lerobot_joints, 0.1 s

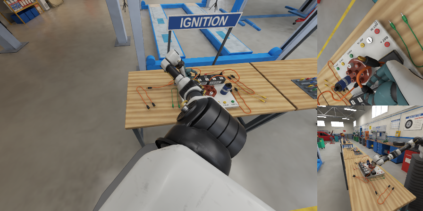R joints 22 50 55 6 -112 -92, 206 -725 225, -67 -72 -19, -14 38 -92, 3, tips 11 34 124, 17 58 126, 7 45 63, -10 43 56, -22 42 51. Torso joints 445. Base. Head -52 55. Camera 35 -64 736, 35 -45 -82, -79 -61 0
{"j1.pos": 22.2, "j2.pos": 49.6, "j3.pos": 54.9, "j4.pos": 5.7, "j5.pos": -112.1, "j6.pos": -92.3, "grip.pos": 3, "thumb_x.pos": 11.2, "thumb_y.pos": 34.0, "thumb_z.pos": 124.1, "index_x.pos": 16.6, "index_y.pos": 58.4, "index_z.pos": 126.1, "middle_x.pos": 6.7, "middle_y.pos": 44.8, "middle_z.pos": 63.1, "ring_x.pos": -9.9, "ring_y.pos": 42.9, "ring_z.pos": 55.8, "little_x.pos": -21.8, "little_y.pos": 41.6, "little_z.pos": 50.6, "t1.pos": 444.5, "forward.pos": 0.0, "left.pos": 0.0, "turn_left.pos": 0.0, "pan.pos": -52.3, "tilt.pos": 55.1}

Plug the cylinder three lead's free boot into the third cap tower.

{"j1.pos": 19.3, "j2.pos": 50.3, "j3.pos": 53.4, "j4.pos": 3.6, "j5.pos": -111.5, "j6.pos": -109.0, "grip.pos": 0, "thumb_x.pos": 16.8, "thumb_y.pos": 63.1, "thumb_z.pos": 112.0, "index_x.pos": 21.6, "index_y.pos": 26.5, "index_z.pos": 110.0, "middle_x.pos": 6.7, "middle_y.pos": 44.8, "middle_z.pos": 63.0, "ring_x.pos": -10.1, "ring_y.pos": 43.2, "ring_z.pos": 55.7, "little_x.pos": -21.0, "little_y.pos": 40.8, "little_z.pos": 51.2, "t1.pos": 444.6, "forward.pos": 0.0, "left.pos": 0.0, "turn_left.pos": 0.0, "pan.pos": -52.3, "tilt.pos": 55.1}
